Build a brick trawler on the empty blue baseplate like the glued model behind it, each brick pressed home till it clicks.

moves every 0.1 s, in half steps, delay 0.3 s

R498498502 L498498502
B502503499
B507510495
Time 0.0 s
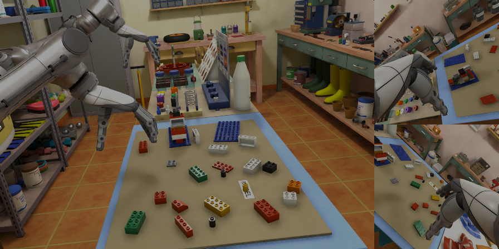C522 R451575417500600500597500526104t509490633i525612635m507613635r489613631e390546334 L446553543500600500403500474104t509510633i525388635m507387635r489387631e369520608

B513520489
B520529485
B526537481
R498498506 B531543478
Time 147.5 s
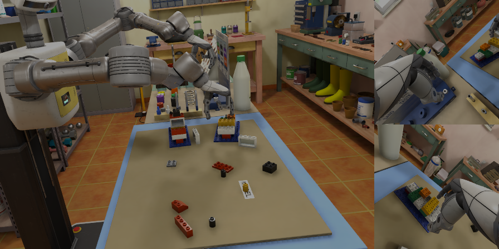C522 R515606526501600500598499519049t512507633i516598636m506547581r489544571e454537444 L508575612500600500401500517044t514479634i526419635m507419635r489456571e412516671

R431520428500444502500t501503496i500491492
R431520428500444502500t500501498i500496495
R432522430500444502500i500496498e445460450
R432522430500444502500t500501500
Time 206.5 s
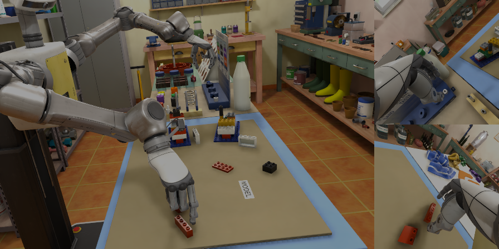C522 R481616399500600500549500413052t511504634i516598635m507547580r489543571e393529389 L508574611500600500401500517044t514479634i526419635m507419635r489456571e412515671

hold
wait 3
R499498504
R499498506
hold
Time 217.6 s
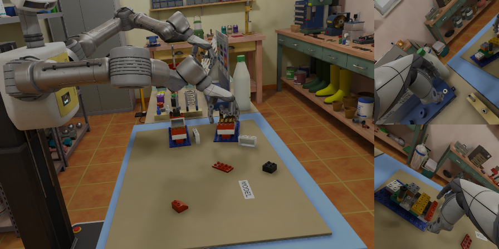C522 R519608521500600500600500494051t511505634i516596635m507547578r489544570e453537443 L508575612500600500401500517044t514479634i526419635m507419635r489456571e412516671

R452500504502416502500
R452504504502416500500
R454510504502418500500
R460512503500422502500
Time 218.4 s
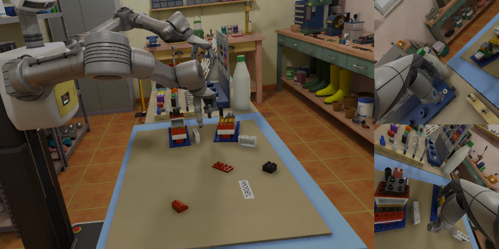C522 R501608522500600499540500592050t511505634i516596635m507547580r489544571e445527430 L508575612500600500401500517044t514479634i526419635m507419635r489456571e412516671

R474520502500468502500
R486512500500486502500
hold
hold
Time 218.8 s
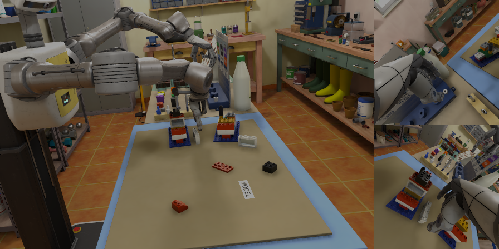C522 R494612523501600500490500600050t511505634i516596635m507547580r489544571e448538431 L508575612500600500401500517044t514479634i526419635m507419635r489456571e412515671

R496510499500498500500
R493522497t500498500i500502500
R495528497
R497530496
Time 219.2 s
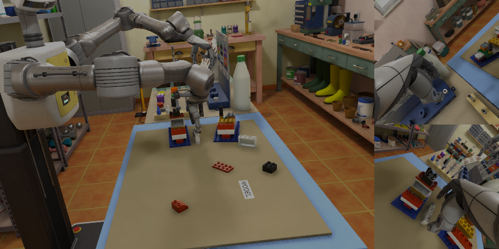C522 R492613523500600500484500599050t511505634i516596635m507547580r489544571e448540432 L508575612500600500401500517044t514479634i526419635m507419635r489456571e412515671

R498530498
R498524498
R498512498
hold
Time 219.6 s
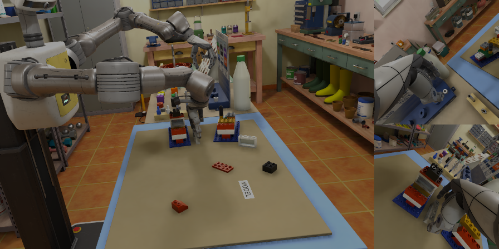C522 R492620523500600500483500599053t511504634i516598635m507547580r489544571e448544432 L508575612500600500401500517044t514479634i526419635m507419635r489456571e412515671

hold
R498500500t500502500i500498500
R498502500t501505500i500494500
Rt502509500i500491500
Rt502510500i500490500
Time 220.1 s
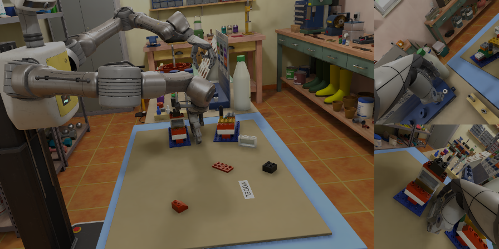C522 R492623523500600500483500599053t511504634i516598635m507547580r489544571e448546432 L508575612500600500401500517044t514479634i526419635m507419635r489456571e412515671

Rt502511500i500490500
Rt500499500i500499500
R498498498t500507500i501492500m500500499r500500499
R498494498t500516499i501484499m500500496r500500497
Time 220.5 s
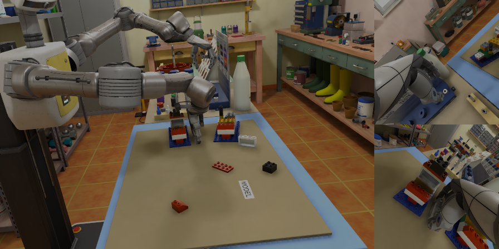C522 R492624523500600500483500599041t512511634i516589635m507547580r489544571e449546432 L508575612500600500401500517044t514479634i526419635m507419635r489456571e412515671

R498474498t502523497i502478497e503484504
R500448500t501522497m500500497r500500497
R506432501500506500500t501522497i502478497m500500497r500500497
R513426504500516500500t501522497m500500497r500500497
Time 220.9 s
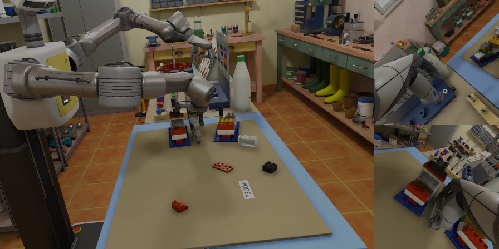C522 R492623523500600500483500599038t512513634i516587636m507547577r489544569e448546432 L508575612500600500401500517044t514479634i526419635m507419635r489456571e412515671

R521442507500540500500t501522497i501478496m500500497r500500497e494450499
R528466510500564500500t501522497m500500497r500501497
R536478510500576500500t501522497m500500497r500501497
R538482512500578500500t501522497m500500497r500501497
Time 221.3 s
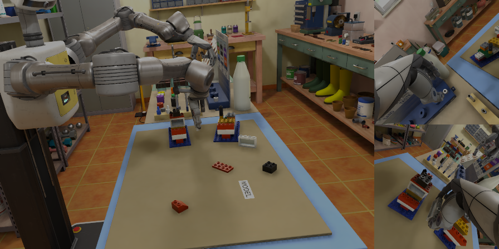C522 R494608524500600500493500600038t512513634i517587636m507547574r489544566e448538431 L508575612500600500401500517044t514479634i526419635m507419635r489456571e412515671

R539486514500580500500t501523497m500500497
R539488514502578498500t501523497m500501498r500501498
R541492513502578498500t501523497m500501498
R543494513500580498500t501523497r499502499
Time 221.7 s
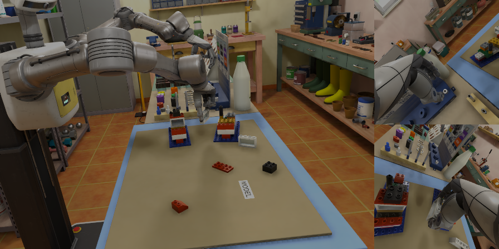C522 R503604526499600499548502588038t512513634i516587635m507547570r489545562e446526433 L508575612500600500401500517044t514479634i526419635m507419635r489456571e412516671

R543496513500580498500t501523497
R541498513500580498500t501523497
R537500512500578498500t501523497e531510576
R532502511498574498500t501523497
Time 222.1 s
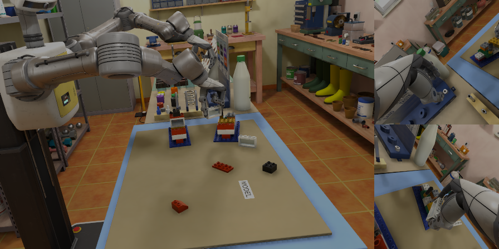C522 R512602529498600500589501545038t512513634i516587635m507548568r489546560e450529438 L508575612500600500401500517044t514479634i526419635m507419635r489456571e412516671

R526508508498554498500t501523497
R519514507498532498500t501523497
R511510502498514498500t500523497
R502504498t500523497
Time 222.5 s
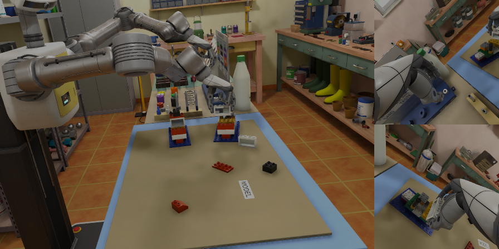C522 R521602532499600501600501491038t512513634i516587635m507548567r488547560e456531452 L508575612500600500401500517044t514479634i526419635m507419635r489456571e412515671

R499500496500500498500t500523497
R498498498t500523497
Rt500523497
R498498498t500523497
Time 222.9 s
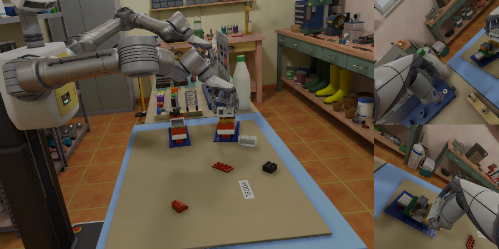C522 R523604533500600500598500481038t512513634i516587635m507548567r488547560e458533458 L508575612500600500401500517044t514479634i526419635m507419635r489456571e412515671

Rt500523497
Rt500523497
Rt500523497
R499502496t500523497
R503508495t500523497
R501512496t500523497
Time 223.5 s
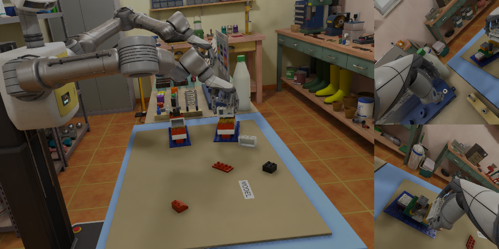C522 R523604533500600500598500482038t512513634i516587635m507548567r488547560e458534458 L508575612500600500401500517044t514479634i526419635m507419635r489456571e412516671

R500510498t500523497
R498506498t500523497
Rt500522497
Rt500523496
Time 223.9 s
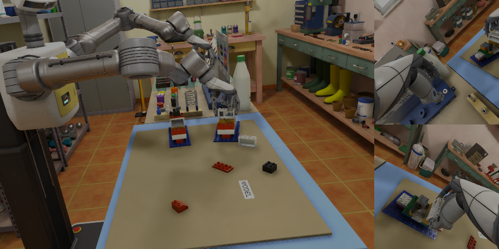C522 R524606532500600500598500482038t512513634i516587635m507548567r488547560e458535458 L508575612500600500401500517044t514479634i526419635m507419635r489456571e412516671

Rt500523496i503479497
Rt500523497
Rt499523497
Rt499523497
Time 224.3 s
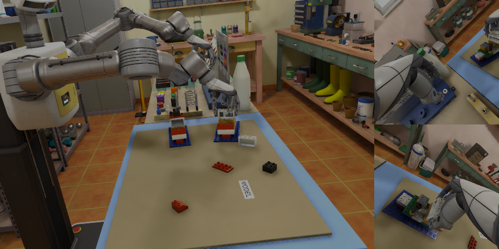C522 R524607532500600500598500482038t512513634i516587635m507548567r488547560e458535458 L508575612500600500401500517044t514479634i526419635m507419635r489456571e412516671

R498506498t499523497
R498512498t499523497
R498516498t499522497
R498520498t499523497
R498520498t499522497
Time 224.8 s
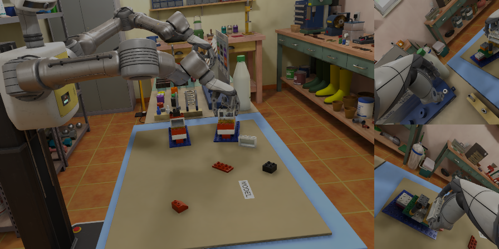C522 R524607532500600500598500481038t512513634i517587635m507548567r488547560e458536458 L508575612500600500401500517044t514479634i526419635m507419635r489456571e412516671

R498518498t500522497
Rt500522497
R498516498t501522497i501479497
R498510498t501522497
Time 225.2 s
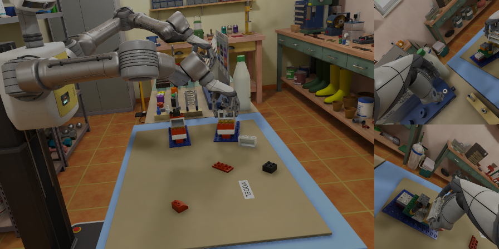C522 R524608532500600500598499481038t512513634i517587635m507548567r488547560e458537459 L507574612500600500401500517044t514479634i526419635m507419635r489456571e412516671

R498504498t501522497
R498504498t501522497
Rt501522497
Rt501523497
R498504498t501523497
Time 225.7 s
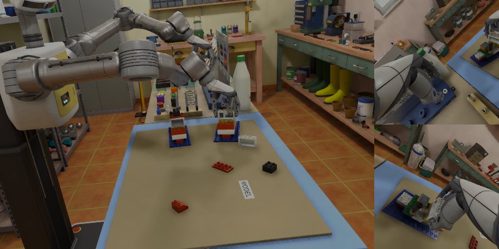C522 R524608532500600500598500482038t512513634i516586635m507548567r488547560e458536458 L508575612500600500401500517044t514479634i526419635m507419635r489456571e412516671

Rt501517498i502484498
R498502498t500506500i500495500
R498500498t500499500i500501500
hold
Rt500499500
Ri500501500
Rt500498500i500503500
Rt499493500i500509500m500499504r500499503
R498494498t499494500m500499506r501497507
R498474498t499497500i500504500m500500506r501497507e498482502
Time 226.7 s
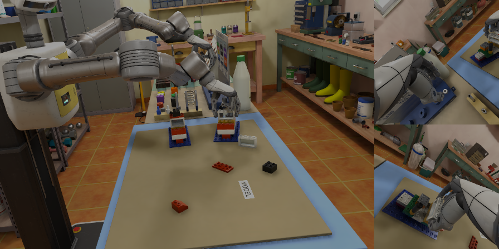C522 R524608532500600500598500482042t512510634i516589635m507548567r488547560e458536458 L508575612500600500401500517044t514479634i526419635m507419635r489456571e412516671

R501456492500502500500m500500507r500498507e496470499
R511454468500508500500t500501500m500500506
R525464441500514500500m500499505r500500503
R534500425500520500500
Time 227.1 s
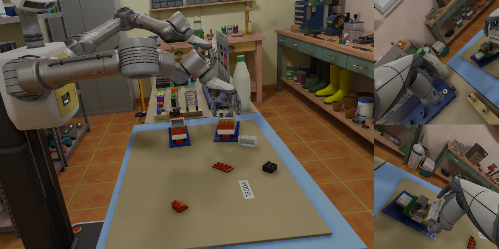C522 R524604532500600500598500481051t511505634i516597635m507548574r489544567e458535458 L508575612500600500401500517044t514479634i526419635m507419635r489456571e412516671

R537534419500522500500
R539550416500524500500e499532484
R539552416500524500500e500534488
R530542434500518498500e501530494
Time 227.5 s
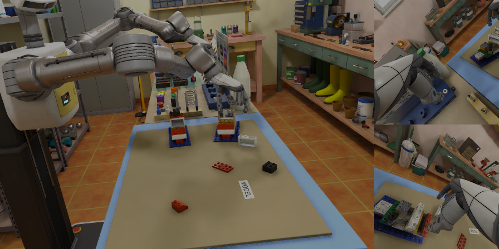C522 R530601519500600500595500470050t511505634i516596635m507547580r489544571e456532454 L508574612500600500401500517044t514479634i526419635m507419635r489456571e412516671

R519534454500512498500
R508516476
hold
hold
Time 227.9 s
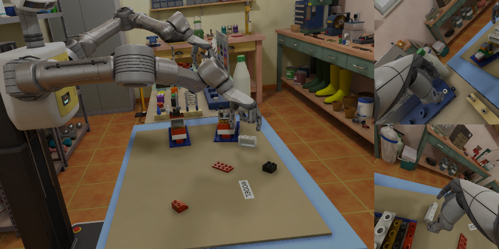C522 R538612504500600500590500456050t511505634i516596635m507547580r489544571e456538450 L508575612500600500401500517044t514479634i526419635m507419635r489456571e412516671

hold
R498498498
R498500498t500498500i500502500
R495510497
R495522497
R497528496
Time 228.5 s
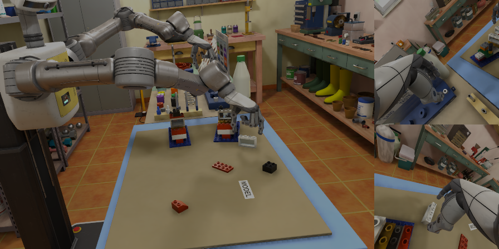C522 R539613502500600500589500454050t511505634i516596635m507547580r489544571e456540449 L508575612500600500401500517044t514479634i526419635m507419635r489456571e412515671

R498530498
R498528498
R498524498
R496514499
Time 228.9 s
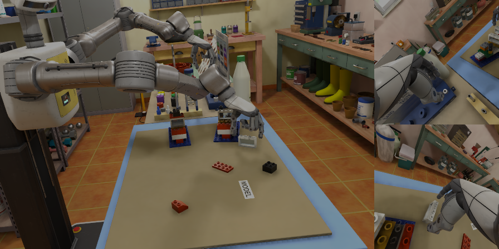C522 R538618502500600500589500454052t511504634i516598635m507547580r489544571e456542449 L508575612500600500401500517044t514479634i526419635m507419635r489456571e412515671

hold
hold
R498500498t500502500i500498500
Rt501505500i500495500
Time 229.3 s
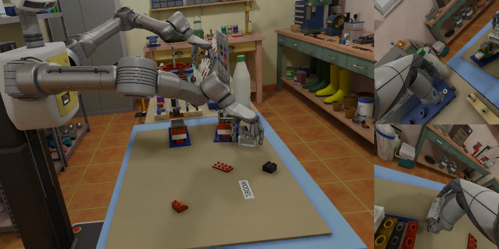C522 R538623502500600500589500454052t511504634i516598635m507547580r489544571e456546450 L508575612500600500401500517044t514479634i526419635m507419635r489456571e412515671

Rt501508500i500492500
Rt502510500i500490500
Rt502511500i500489500
Rt500502500i500497500
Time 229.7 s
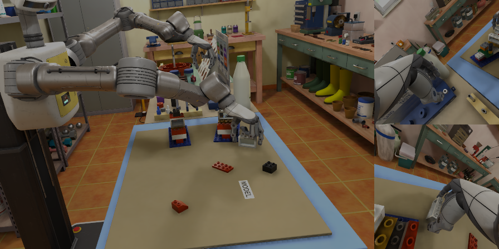C522 R538623502500600500589500454047t511507634i516595635m507547580r489544571e456546450 L508575612500600500401500517044t514479634i526419635m507419635r489456571e412515671

Rt500509499i501490499m500500498r500500498
R498494498t501518498i502482498m500500496r500500497
R496472503t501522497i502479497r500500497e501482508 Le506502497
R491446510t501523497i502478497m500500497r500500497
R480426528500492500500t501523497m500500497r500500497
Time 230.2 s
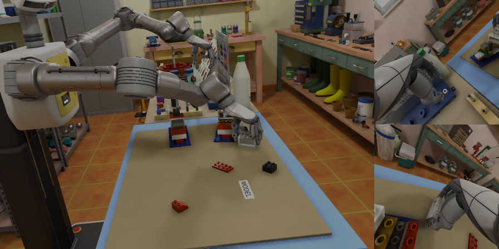C522 R538623502500600500589500454039t512512634i516588635m507547579r489544570e456546450 L508575612500600500401500517044t514479634i526419635m507419635r489456571e412515671

R469418544500484500500t501522497m500500497r500500497
R461420557500480500500t501522497m500500497r500501497e500452512
R457430568500478502500t501522497m500500497r500501497
R453440571500476502500t501522497m500500497r500501497
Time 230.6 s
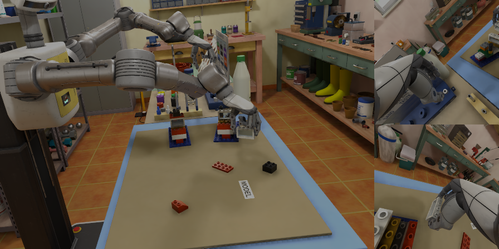C522 R536613505500600500590500457037t513514634i517587635m507547575r489544566e456539449 L508575612500600500401500517044t514479634i526419635m507419635r489456571e412515671

R455452568500476500500t501522497m500500497
R464476553500482500500t501522497m500501498r500501498
R475498533500490502500t501523497m500501498
R488504516t501523497m500502499r500502499
